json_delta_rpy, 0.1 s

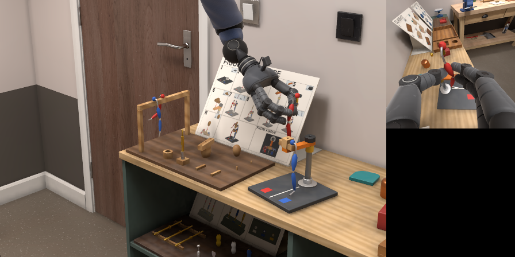R 680 -845 238, -21 -82 -53, -93 34 -16, 10, tips 0 -18 173, 15 9 177, -15 20 178. Base. Camera -822 -1634 825, 75 56 -35, 60 -80 -1

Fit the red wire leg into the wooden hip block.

{"arm": {"position": {"x": -9.4, "y": 9.4, "z": -16.7}, "grip": 0.00}}
